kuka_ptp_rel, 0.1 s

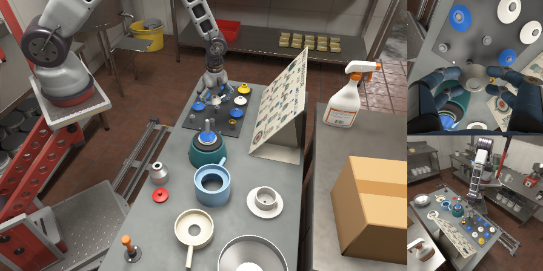R joints 24 47 110 0 23 -12, 678 -215 907, 1 0 -100, 98 -22 1, 41, tips 19 -30 131, 18 26 130, -18 26 130, -18 -28 130. Torso joints 544. Base. Camera 153 -955 1625, 37 60 -71, 83 -55 -3

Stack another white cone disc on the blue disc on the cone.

PTP_REL {A1 2.23, A2 -1.99, A3 1.31, A4 0.13, A5 0.57, A6 1.35}
GRIP(25.6)
